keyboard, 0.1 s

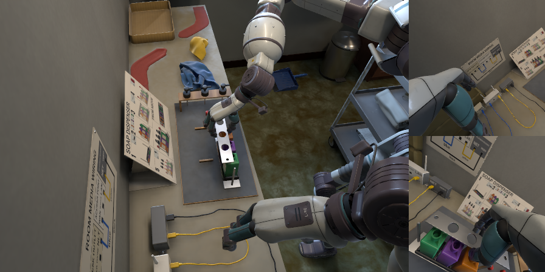R 66 873 669, 0 100 0, -99 0 -12, 38, tips 21 27 153, 33 85 155, 8 86 154. L 122 542 163, 0 100 0, 100 0 -2, 119, tips 21 13 152, 30 -130 154, 6 -130 154. Base. Camera 1054, 0 81 59, 100 0 0

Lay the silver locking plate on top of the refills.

R> d6 f3 s5 x15
